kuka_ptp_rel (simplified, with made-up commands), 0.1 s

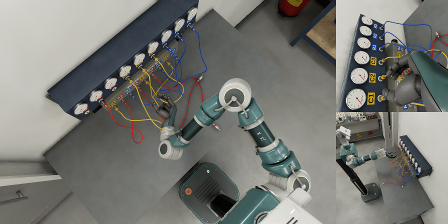R joints 107 12 -126 109 -140 108 64, 606 -64 393, 100 -2 0, -2 -91 -41, 25, tips 16 27 125, 24 66 125, 7 67 125, -10 41 67, -22 39 59. Torso joints 866. Base. Camera 377 88 1322, 16 -15 -97, -69 -72 0

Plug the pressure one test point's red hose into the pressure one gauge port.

SET_base({forward -6.9, left -24.3, turn_left 0.06})
